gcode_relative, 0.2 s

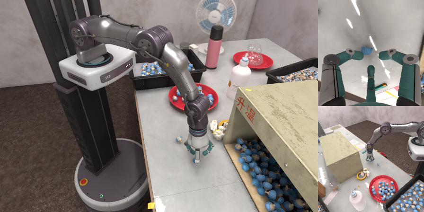R 551 -3 29, 15 0 -99, 98 -15 15, 32, tips 0 -23 111, 20 11 111, -19 11 111. Camera 685 -454 646, -44 63 -64, 83 56 -1

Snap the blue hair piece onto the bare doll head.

G91 G1 X-3.6 Y0.3 Z0.9 A-1.2 B3.6 C14.2 S32.5
